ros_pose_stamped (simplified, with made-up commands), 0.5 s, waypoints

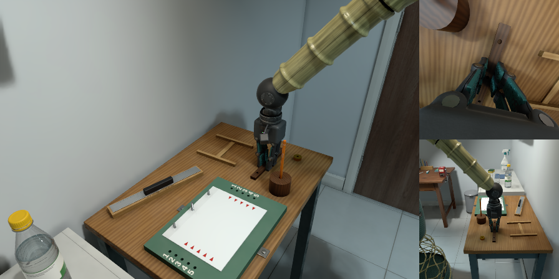R 685 -58 798, 0 0 -100, 100 3 0, 18. Base. Camera 308 639 1375, 56 -63 -53, -76 -64 -4
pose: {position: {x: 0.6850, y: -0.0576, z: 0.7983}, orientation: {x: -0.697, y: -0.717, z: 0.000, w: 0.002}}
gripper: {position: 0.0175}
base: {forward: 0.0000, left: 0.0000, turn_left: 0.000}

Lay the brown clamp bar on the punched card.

pose: {position: {x: 0.6855, y: -0.0563, z: 0.8250}, orientation: {x: -0.693, y: -0.721, z: 0.000, w: 0.002}}
gripper: {position: 0.0001}
base: {forward: -0.0001, left: 0.0000, turn_left: 0.000}
